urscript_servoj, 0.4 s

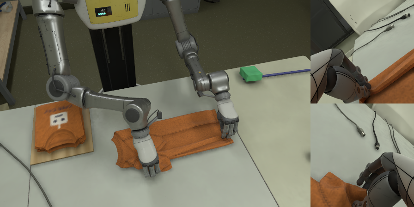R joints 42 14 -50 81 7 -74 60, 714 -26 39, 4 0 -100, 100 0 4, 30, tips 15 27 134, 25 74 135, 7 71 135, -11 72 131. L joints 9 18 -8 100 8 -47 12, 675 315 29, 37 -3 -93, -92 7 -37, 0, tips 17 -44 135, 25 -54 135, 9 -55 137, -11 -51 132. Torso joints 708. Base. Camera 1101 -144 905, -60 21 -77, 32 95 0
servoj([0.7246, 0.2442, -0.8738, 1.4163, 0.1293, -1.2936, 1.0421]) # right
rq_move(182) # right
set_thumb([0.015, 0.027, 0.134]) # right
set_index([0.025, 0.074, 0.135]) # right
set_middle([0.007, 0.071, 0.135]) # right
set_ring([-0.011, 0.072, 0.131]) # right
servoj([0.1597, 0.3073, -0.1417, 1.7407, 0.1453, -0.8209, 0.2165]) # left
rq_move(255) # left
set_thumb([0.017, -0.044, 0.135]) # left
set_index([0.025, -0.054, 0.135]) # left
set_middle([0.009, -0.055, 0.137]) # left
set_ring([-0.011, -0.051, 0.132]) # left
set_torso([0.708])
set_base([0.000, 0.000, 0.0000])

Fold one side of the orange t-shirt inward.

servoj([0.7166, 0.2466, -0.8746, 1.4288, 0.1250, -1.2988, 1.0434]) # right
rq_move(210) # right
set_thumb([0.016, 0.032, 0.134]) # right
set_index([0.025, 0.069, 0.135]) # right
set_middle([0.007, 0.063, 0.135]) # right
set_ring([-0.011, 0.064, 0.131]) # right
set_thumb([0.023, -0.087, 0.111]) # left
set_index([0.019, -0.032, 0.124]) # left
set_middle([0.005, -0.040, 0.128]) # left
set_ring([-0.011, -0.052, 0.132]) # left
